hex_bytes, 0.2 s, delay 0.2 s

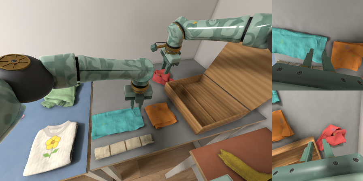R 157 343 493, -4 99 17, -24 -17 96, 30. L 0 422 306, -10 100 -1, 99 10 14, 27. Base. Head -14 46. Camera 503, 0 72 70, 100 0 0

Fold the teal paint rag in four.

7D0859867800800800BAD80D8818707FB7DD734C1D800800800800800
